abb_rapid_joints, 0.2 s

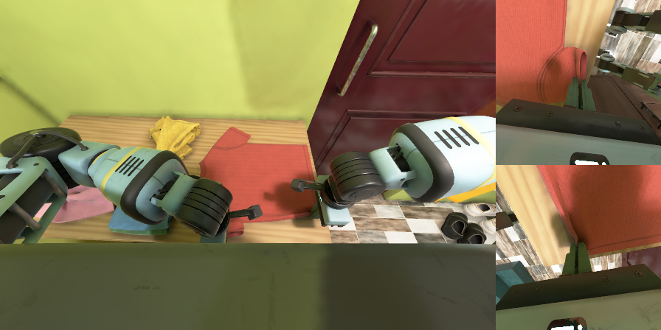R joints 128 45 -126 137 76 -66 4, 328 -194 18, 0 -1 -100, 100 -3 0, 3. L joints 100 24 -97 136 70 -91 21, 271 69 20, 0 0 -100, -100 3 0, 4. Torso joints 419. Base. Head 0 56. Camera 178 0 484, 56 0 -83, 0 -100 0
T_ROB_R: MoveAbsJ [128.0,45.0,-125.7,137.0,76.2,-65.8,4.0], vmax, fine, tool0;
T_ROB_R: g_MoveTo 2.8;
T_ROB_L: MoveAbsJ [99.6,24.5,-97.2,136.3,70.3,-91.3,20.8], vmax, fine, tool0;
T_ROB_L: g_MoveTo 3.7;
Set_torso [419.0];
Set_base [0.0,0.0,0.0];
Set_head [0.0,55.9];

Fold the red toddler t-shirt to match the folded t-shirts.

T_ROB_R: MoveAbsJ [127.8,45.2,-125.8,138.9,75.4,-66.4,5.7], vmax, fine, tool0;
T_ROB_R: g_MoveTo 5.4;
T_ROB_L: MoveAbsJ [99.3,23.8,-97.2,137.8,70.2,-92.1,22.8], vmax, fine, tool0;
T_ROB_L: g_MoveTo 5.0;
Set_base [0.0,-0.1,0.0];
